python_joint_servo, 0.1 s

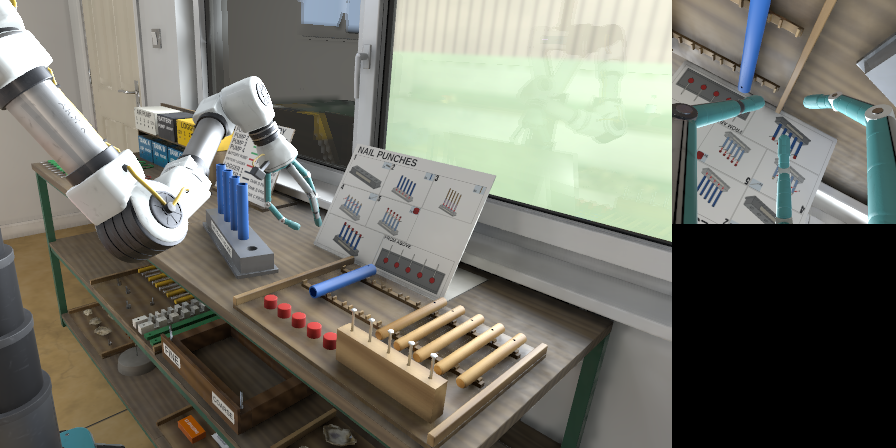R joints 27 20 -42 108 9 -100 -48, 611 -155 147, 44 -13 -89, 4 99 -13, 51, tips 0 -32 200, 28 16 200, -28 16 200. Torso joints 472. Base. Camera 27 -999 509, 58 74 -34, 80 -60 4
arm.servo_j([0.473, 0.341, -0.725, 1.890, 0.160, -1.754, -0.831])
arm.gripper.move(0.051)
arm.move_thumb(0.000, -0.032, 0.200)
arm.move_index(0.028, 0.016, 0.200)
arm.move_middle(-0.028, 0.016, 0.200)
torso.move(0.472)
base.move(0.000, 0.000, 0.000)

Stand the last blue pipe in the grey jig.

arm.servo_j([0.582, 0.357, -0.635, 1.665, 0.422, -1.761, -1.001])
arm.move_middle(-0.028, 0.016, 0.199)
